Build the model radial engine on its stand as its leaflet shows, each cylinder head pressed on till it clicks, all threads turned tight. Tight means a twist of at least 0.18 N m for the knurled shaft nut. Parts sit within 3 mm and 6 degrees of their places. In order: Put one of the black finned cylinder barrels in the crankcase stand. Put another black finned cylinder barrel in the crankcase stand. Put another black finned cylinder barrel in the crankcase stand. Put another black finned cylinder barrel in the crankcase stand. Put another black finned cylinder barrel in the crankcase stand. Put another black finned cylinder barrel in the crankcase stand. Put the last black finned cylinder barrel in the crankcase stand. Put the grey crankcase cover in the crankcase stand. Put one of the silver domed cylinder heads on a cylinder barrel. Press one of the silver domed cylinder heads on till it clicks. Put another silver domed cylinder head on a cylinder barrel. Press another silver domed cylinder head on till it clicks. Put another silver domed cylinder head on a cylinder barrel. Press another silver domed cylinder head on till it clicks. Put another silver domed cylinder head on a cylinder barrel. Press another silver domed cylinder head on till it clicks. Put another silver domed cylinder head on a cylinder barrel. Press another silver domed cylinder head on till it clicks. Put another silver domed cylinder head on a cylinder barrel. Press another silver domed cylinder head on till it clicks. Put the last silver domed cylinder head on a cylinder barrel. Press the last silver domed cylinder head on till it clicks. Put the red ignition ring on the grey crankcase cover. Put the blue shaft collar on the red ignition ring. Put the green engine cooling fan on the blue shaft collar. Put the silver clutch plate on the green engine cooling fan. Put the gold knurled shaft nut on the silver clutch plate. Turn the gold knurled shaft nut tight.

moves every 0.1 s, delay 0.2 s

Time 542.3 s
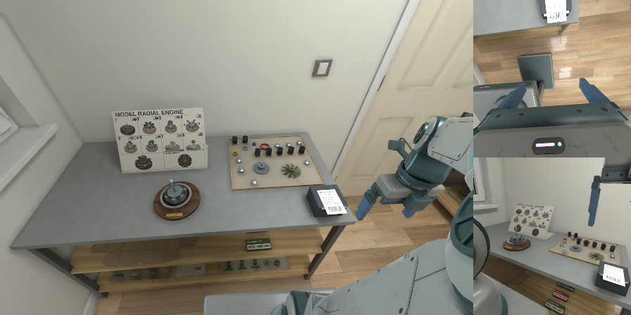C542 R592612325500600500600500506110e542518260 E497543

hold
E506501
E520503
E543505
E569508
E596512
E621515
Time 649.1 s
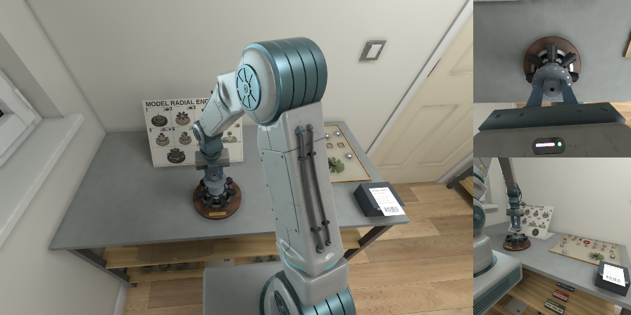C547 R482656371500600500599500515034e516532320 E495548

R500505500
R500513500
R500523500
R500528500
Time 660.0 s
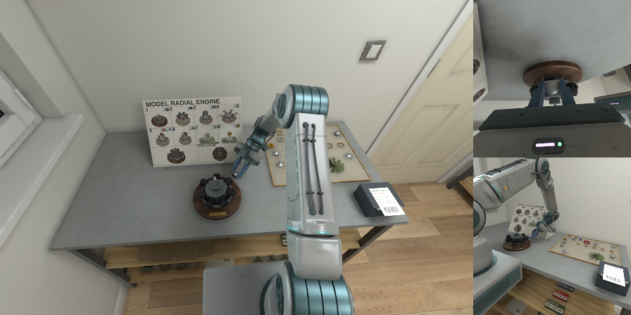C547 R501675388449571452568499427029e539568356 E495548

hold
hold
R499504498499501501500
R497507496
R496507495
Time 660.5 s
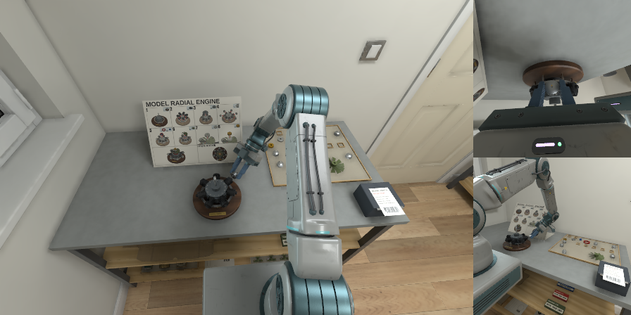C547 R500675388449571452568500427029e539568356 E495548

R495504495
R495502495
R496501496
R498501498499500501500
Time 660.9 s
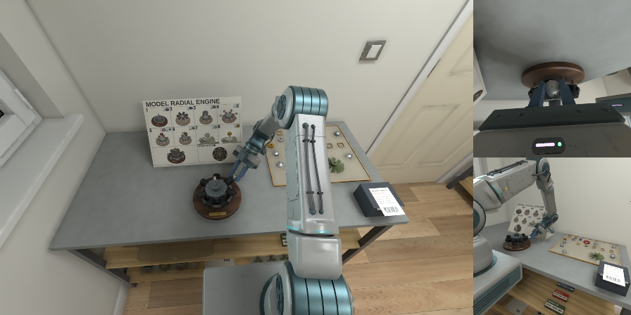C547 R499678386448570452568500426029e539569357 E495548

R499502499498500502500
hold
hold
hold
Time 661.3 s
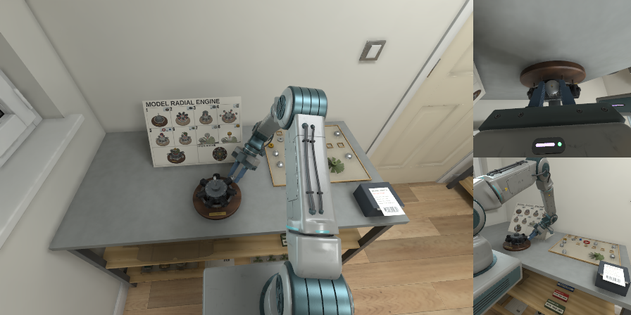C547 R498678385447569451568500426029e539570357 E495548

R499501499500500500510
R500501499500500500509
hold
hold
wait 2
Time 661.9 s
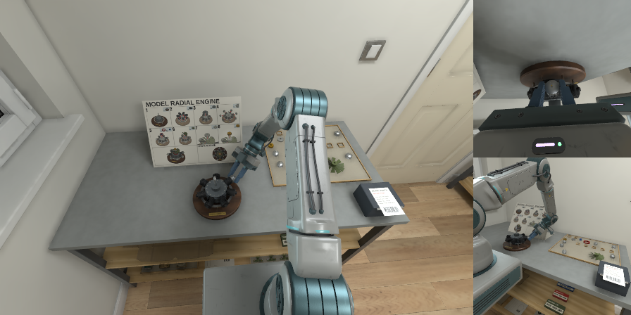C547 R498678385446568451567500426029e540570357 E495548

hold
hold
R502493502503500496500
R505480505509500491500
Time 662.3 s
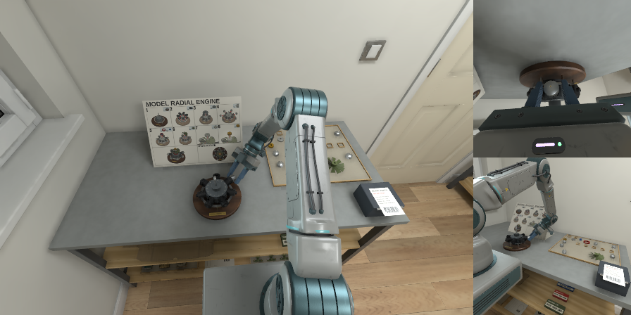C547 R498678385446568451568500426038e540570357 E495548

R505476505510500490500
R503485502506501494500
hold
hold
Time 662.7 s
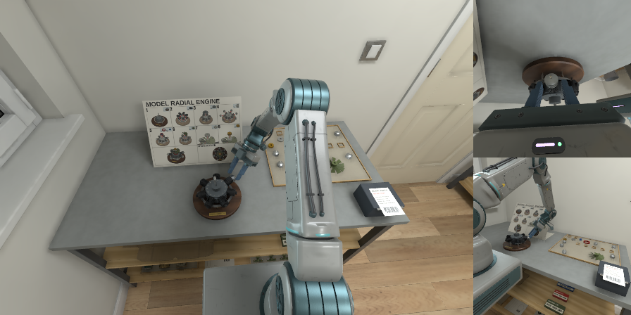C547 R499672387453577457568500426038e537561353 E495548

hold
R500500500500499500462
hold
hold
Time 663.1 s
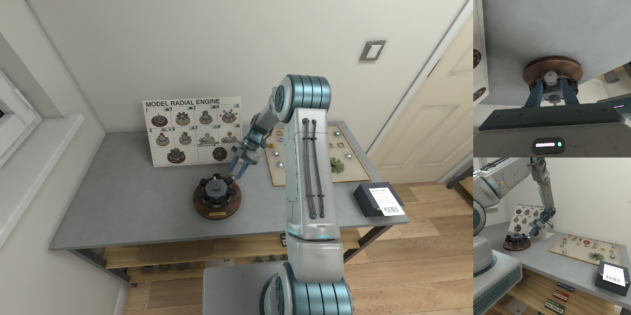C547 R500671386454579459567500426038e536560351 E495548

hold
R499501499
R498504498
R496506496
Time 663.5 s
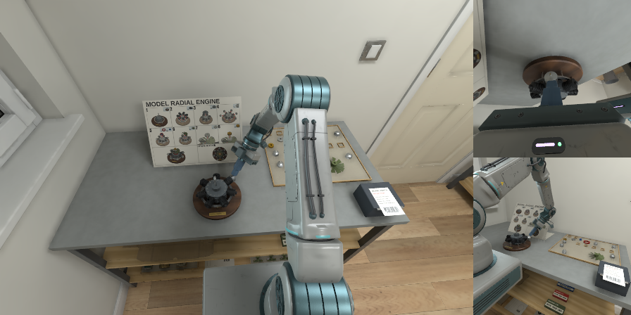C547 R500671387454579458568500426000e536560351 E495548

R494508494
R492509492
R489512489
R487514488
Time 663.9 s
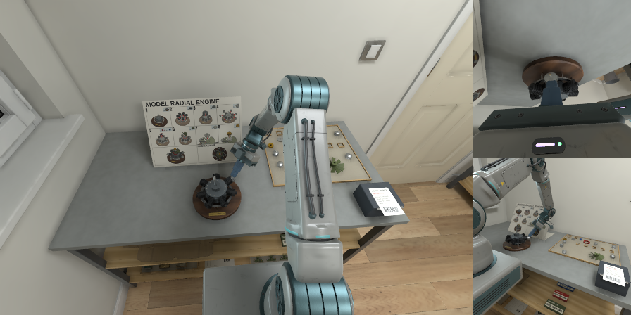C547 R499673386454579459567500426000e535560352 E495548

R487514488
R486513488
hold
hold
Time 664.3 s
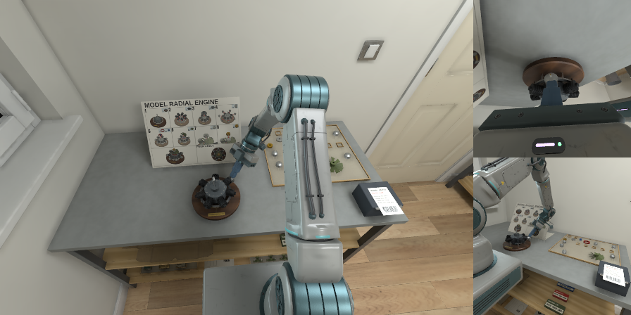C547 R498673386454579460567501426000e534560351 E495548

hold
R488513489
R490511490
R493509492
R497505495499500500500
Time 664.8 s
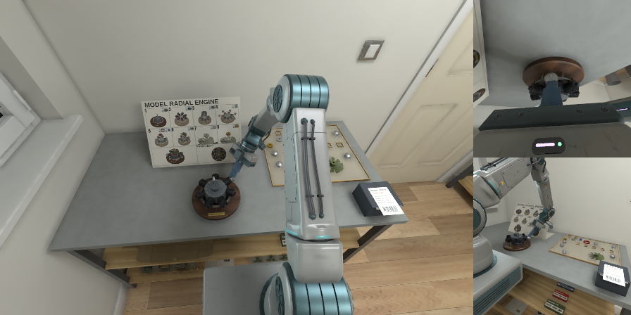C547 R498673386454580460567501426000e534559351 E495548

R501499498500500500500
R507493503501500499520
R520488511504500496500
R535485520508499491540
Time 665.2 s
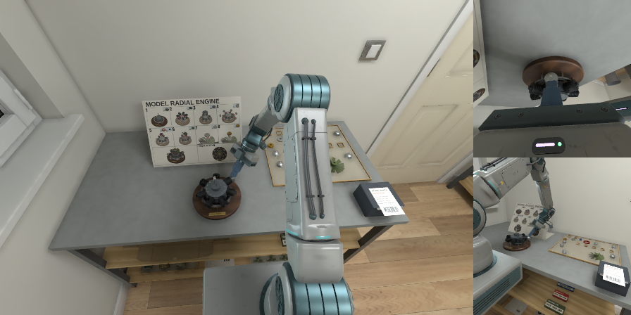C547 R499672386455580460567501425000e535559351 E495548

R548490527512498487500
R555497531515498484540
R559503533515498484540
R559504533514498486520
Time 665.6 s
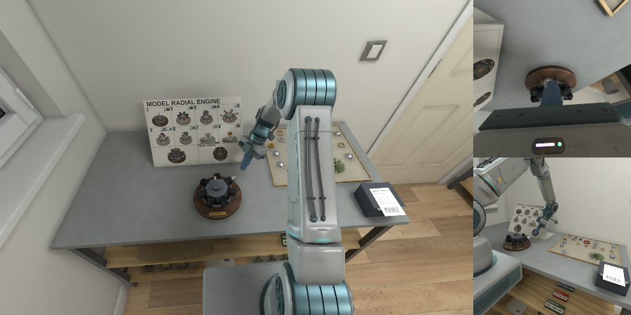C547 R512668393464588468568501427000e536554347 E495548

R558506533514498486500
R558506533514498486500
R556506533514497486500
R557505534514497487500
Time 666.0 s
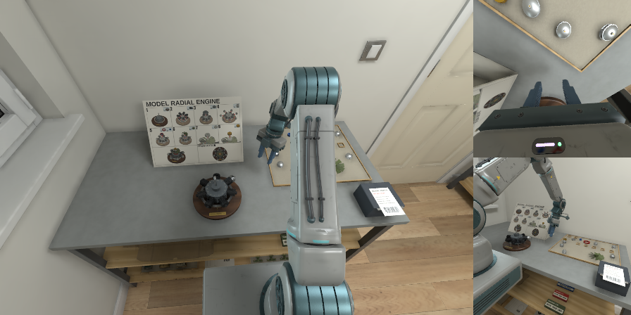C547 R538669407487599489570501429041e538554347 E495548

R558505534514498487500
R559505534514498487500
R558504533514498487500
R558504533514498487500
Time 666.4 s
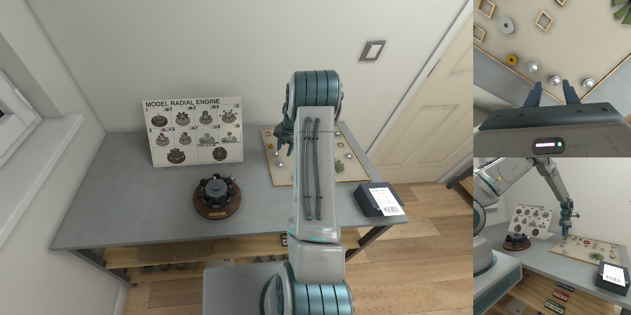C547 R559671419503600505573501432041e540556349 E495548

R558503534515498487500
R559504534515498487500
R559503534515498487500
R558503533515498488500
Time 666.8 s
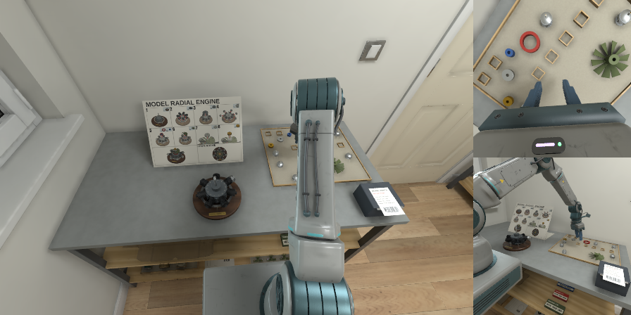C547 R583673433521595524575501434041e545563353 E495548

R558502533515498488500
R558502533515498488500
R555503532515498488500
R552505530514498489500
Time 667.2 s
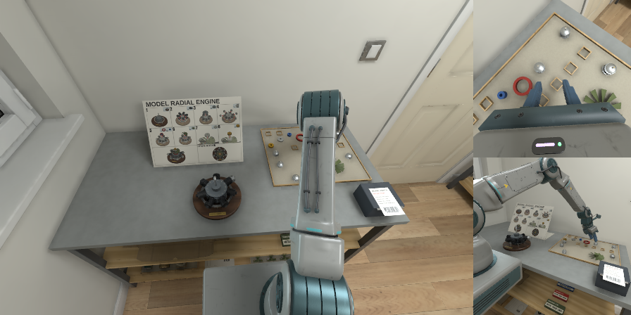C547 R607674446535583543577501436041e552573357 E495548

R545507526513499490500
R537509521511499491500
R525509515508499494500
R515506509506499496500
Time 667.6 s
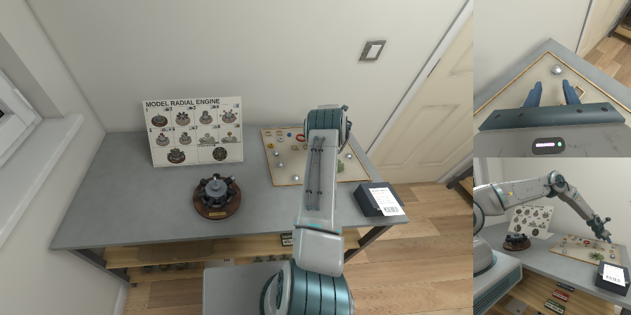C547 R628676458546567558579500438041e560588361 E495548

R507503504
hold
hold
hold
